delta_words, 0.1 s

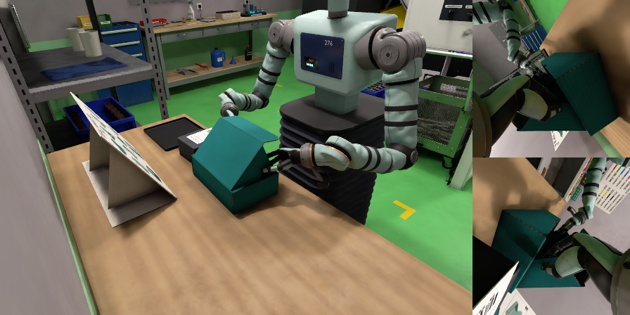R -68 451 868, -59 31 -74, 78 0 -63, 3, tips 13 32 103, 19 48 106, 4 48 104. L 55 452 684, -91 31 -28, 29 -1 -96, 0, tips 13 -32 103, 18 -42 105, 3 -43 104. Base. Camera 1355, -2 52 86, 100 4 0

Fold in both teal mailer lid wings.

R left 1 near 1 tipaway 0 open 20t500486500i500512500m500512501 L left 1 down 1 away 1 tipaway 0t503480492i497518491m500501499 B500500500
